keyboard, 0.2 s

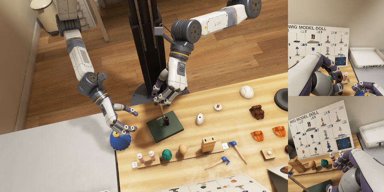R -151 730 381, 81 58 -8, -9 0 -100, 45, tips 15 17 124, 21 77 126, 4 77 125, -12 78 122, -27 80 109. L -51 589 390, -66 72 -20, -29 1 96, 12, tips 14 -31 125, 24 -58 126, 6 -58 125, -10 -43 57, -22 -41 52. Base. Camera 861, -13 82 55, 99 15 0

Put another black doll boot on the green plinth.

L> a5 f30 w5 e3 x12
